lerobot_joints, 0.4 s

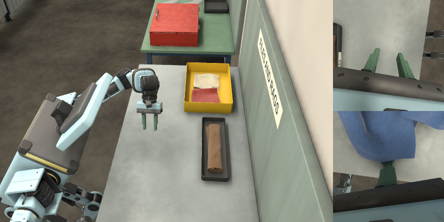R joints 138 97 -92 134 97 -100 16, 331 -425 14, 1 -1 -100, 37 -93 1, 0. L joints 143 35 -74 92 119 -92 -32, 500 97 225, 1 -42 -91, -99 14 -7, 41. Torso joints 296. Base. Camera 675 -997 1276, -7 75 -65, 100 7 -3
{"right_j1.pos": 138.1, "right_j2.pos": 97.0, "right_j3.pos": -92.1, "right_j4.pos": 134.1, "right_j5.pos": 96.5, "right_j6.pos": -99.6, "right_j7.pos": 15.8, "right_grip.pos": 0, "left_j1.pos": 143.1, "left_j2.pos": 34.7, "left_j3.pos": -74.0, "left_j4.pos": 92.3, "left_j5.pos": 118.9, "left_j6.pos": -92.4, "left_j7.pos": -32.3, "left_grip.pos": 37, "t1.pos": 296.5, "forward.pos": 0.0, "left.pos": 0.0, "turn_left.pos": 0.0}

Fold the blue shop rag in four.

{"right_j1.pos": 139.3, "right_j2.pos": 100.7, "right_j3.pos": -93.4, "right_j4.pos": 132.4, "right_j5.pos": 95.4, "right_j6.pos": -100.5, "right_j7.pos": 10.5, "right_grip.pos": 0, "left_j1.pos": 143.1, "left_j2.pos": 34.7, "left_j3.pos": -74.1, "left_j4.pos": 92.3, "left_j5.pos": 118.9, "left_j6.pos": -92.3, "left_j7.pos": -32.3, "left_grip.pos": 37, "t1.pos": 296.5, "forward.pos": 0.1, "left.pos": 0.2, "turn_left.pos": 0.0}
